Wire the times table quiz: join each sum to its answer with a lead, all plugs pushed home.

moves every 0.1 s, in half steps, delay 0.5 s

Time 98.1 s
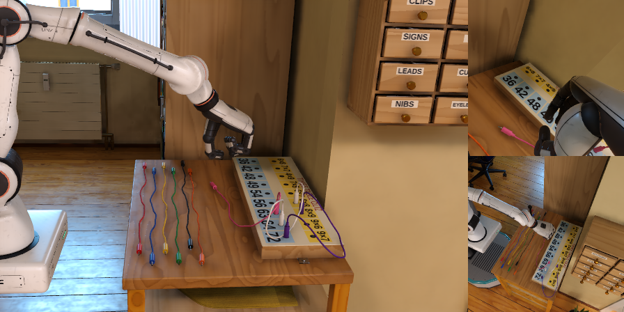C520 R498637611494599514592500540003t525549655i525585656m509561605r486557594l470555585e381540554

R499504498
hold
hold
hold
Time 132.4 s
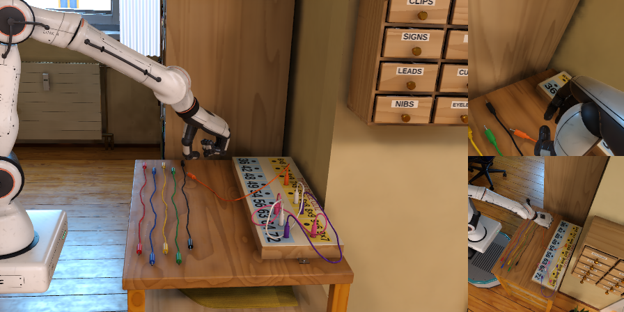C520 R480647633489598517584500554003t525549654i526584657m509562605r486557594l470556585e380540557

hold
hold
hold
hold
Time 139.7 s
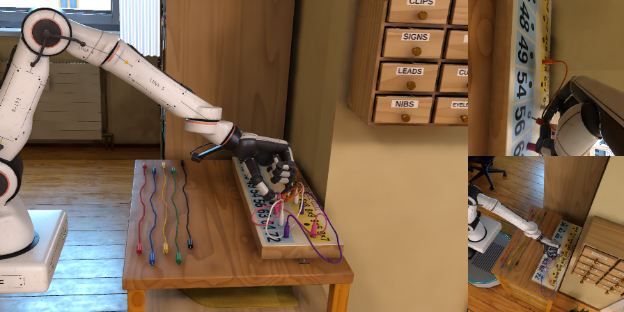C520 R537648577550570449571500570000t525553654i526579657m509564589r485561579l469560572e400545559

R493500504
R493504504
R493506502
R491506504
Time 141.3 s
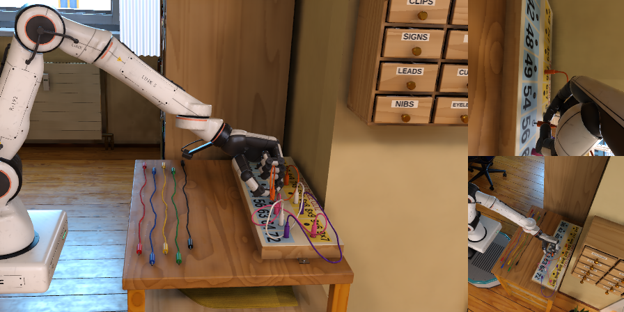C520 R531648583550570449571500570000t524553655i526579657m509564589r485561579l469560572e396544560

hold
hold
R498504499t501507497i501493496
Rt501500500i500499500
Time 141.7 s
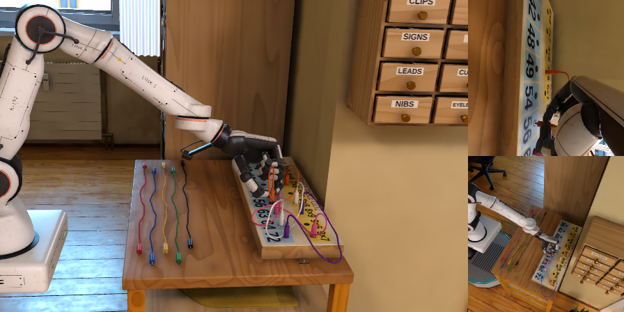C520 R531648583550570449571500570000t524553654i527579657m509564589r485561579l469560572e396544560

Rt500499500i500501500
R498502499t500498500i500502500
R501498498t500497500i500503500
R501494498t500497500i500503500
R499494498
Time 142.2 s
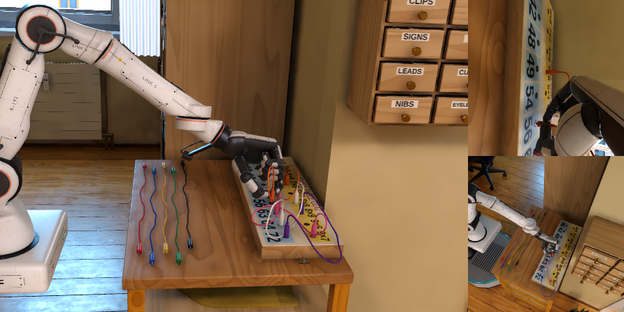C520 R531649583550570449571500570000t524553654i526579657m509564589r485561579l469560572e396544560

R499490498i499502500m500499505r500499502l500499502
R501476496m500499508r500497509l501496505
R506466493t500504500i499496499m500498516r501496514l501496512
R503474495t500506500i500494499
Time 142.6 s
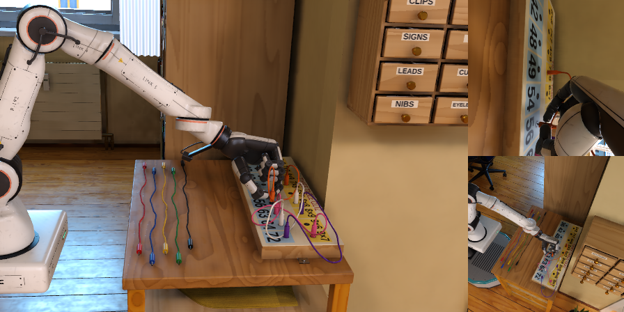C520 R531649583550570449571500570000t524551655i526581657m509564589r485561579l469560572e396544560

R501488496l501499507
Rt500504500i500495500l501500502
R498498499t500503500i500495500
R498500499t500499500i500499500
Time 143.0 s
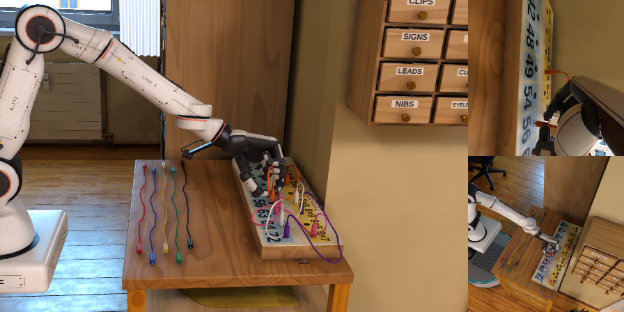C520 R531647583550570449571500570003t524549655i526584657m509563593r485560582l468558574e395544560

R498504499t501505497i501494497m499500498r500500499l500500499
R497512497t502511494i502489494m500499495r500500496l501500496
R497520497t503515493i503486492
R498526493m500500495r500500496l501501496
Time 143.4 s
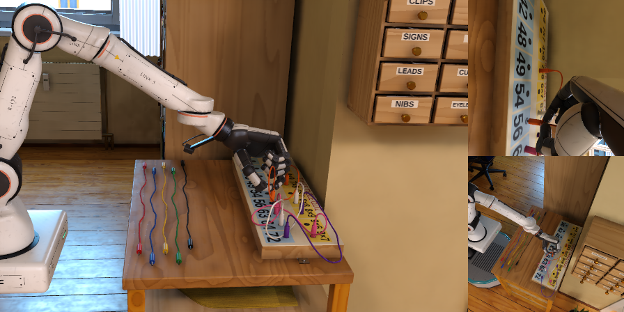C520 R532644582550570449571500570000t524555655i526579657m509562605r486557593l470555584e394543559

R496528491t503513495m500500495r500500496l501501496
R496528493r500500496
R497524495m500500496r499501496l500501497
Rm500500496r499501496l500501497
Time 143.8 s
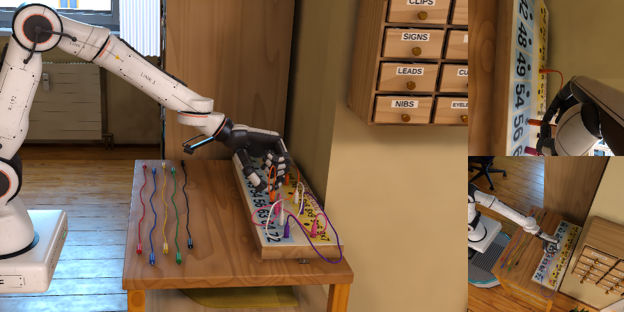C520 R532644582550570449571500570000t524555654i526577657m509562603r486557592l470555583e395544559

R495522495
Rm500500496r500501496l500501497
hold
R497512497m500501497r500502498l500501498
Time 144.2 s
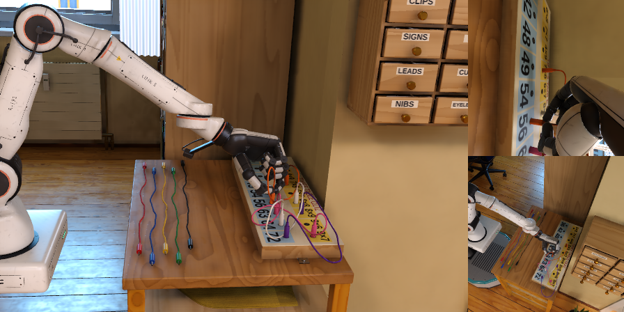C520 R532646582551570449571499570000t522557653i527579658m509561597r487557587l471556578e396544560

R498504501
R499504504m500502499r499502499l500501499
hold
hold
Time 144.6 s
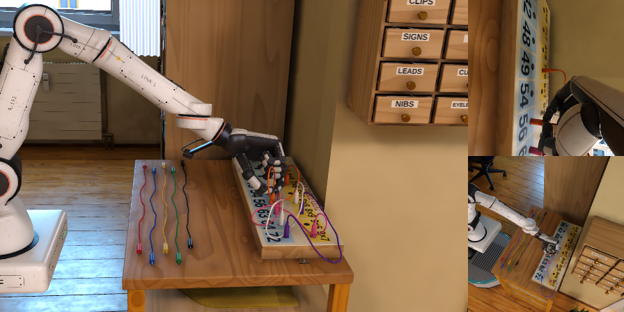C520 R532646582551570450571498570000t521557653i527579658m509561593r486558583l470558575e396544560

R498502499r500501499
R498500499500500500500t504507497i502490493m500500503r500500502l501499502
Rt503499500i500499497m500498510r500498509l501498505
R498496501t502493501i499505498m500499513r500498507l502496509
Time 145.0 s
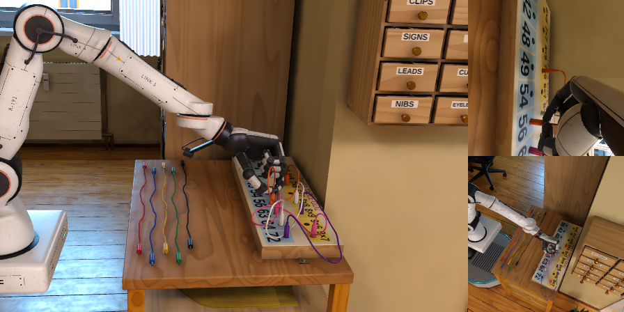C520 R532646582550570449571499570000t522557653i527579658m509562590r486559580l469559573e395544560

R490484508t502492501i499506499m500500509r500498510l501497509
R481468518500502500500t501492501i498506500m499500507r500499507
R475446525502508501500t500497501m499500503r500498504
R472434528503516503500r500500502l500500502
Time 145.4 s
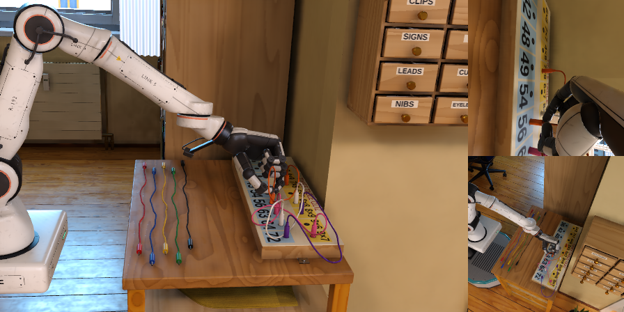C520 R532646582550570449571499570000t522557653i527579658m509563591r486560581l469559573e395544560

R478438521505524503500t500501500m500500501
R486450513507532506500i500499500
R490456508507534506500
R488458505509536506500
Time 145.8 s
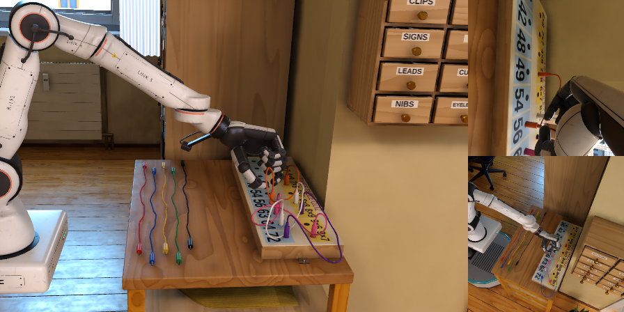C520 R529641585550570449572499569004t524548654i525585656m509562604r486557593l470555583e393543559

R480462491513552505500
R472470474517568505500
R470482465518574503500
R473492462518578501500i501500500m499500500
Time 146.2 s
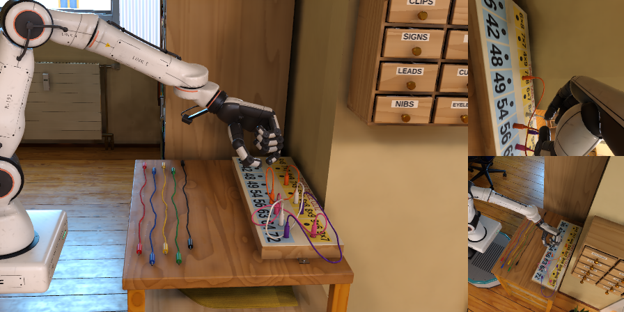C520 R525629589537574443584498554003t524549655i525585656m509562605r486557594l469555585e389542560

R477500463517578498500
R477502463517578496500
R477502463516578494500
R478500463515578491500
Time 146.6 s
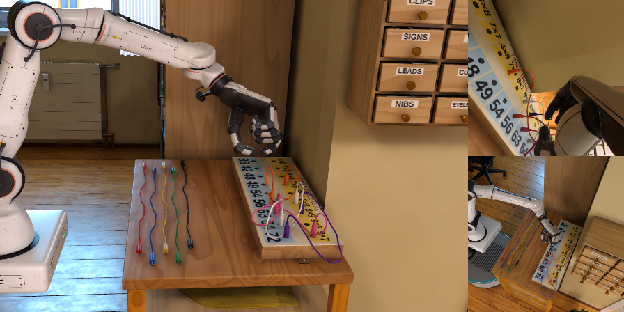C520 R519622586511581443599497515003t524549655i525585656m509562605r486557594l469555585e392543563

R478500463513578489500i499500500m501500500
R477500463510576486500
R474502464508578484500
R474502464506578483500
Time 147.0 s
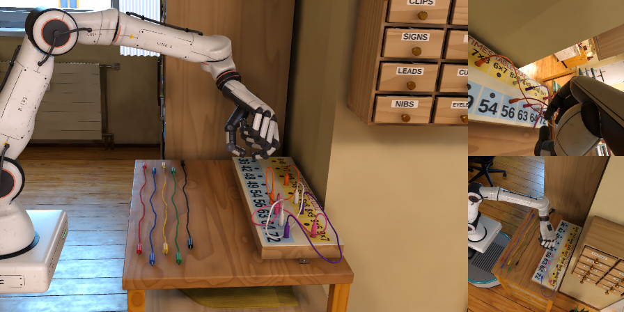C520 R512623579484590459591497458003t524549655i526585656m508561605r486557594l469555585e400547567

R474502466502576484500
R471502468500578484500
R471504468498578483500
R469504467494578482500
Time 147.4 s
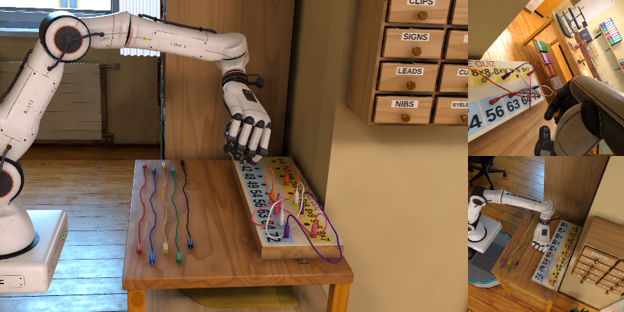C520 R507623573476595482553497415003t524549655i526585656m509561605r486557594l469555585e406550568

R469506467492576483500
R467510467489576485500
R465516466487576486500
R463522466487576488500
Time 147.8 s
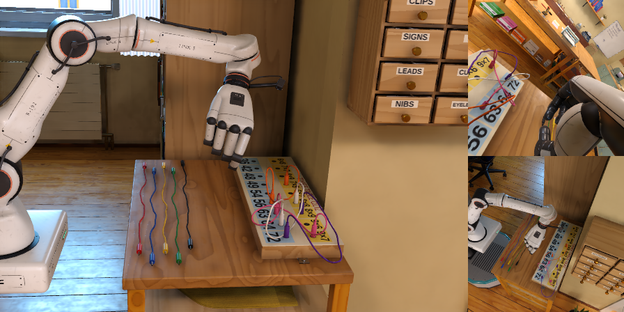C520 R501624567487599498489497401003t524549655i526585656m509561605r486557594l469555585e411552566

R462530465484576492500
R461540461481576493500
R459554458483572495500
R456566455484562498500
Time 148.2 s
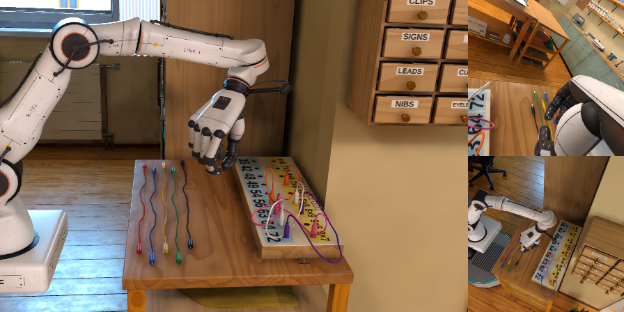C520 R495626561498600497442496419003t524549655i526585656m509561605r486557594l469555585e413553564

R463576461490538499500
R470580472498516499500
R480568482
R488550489
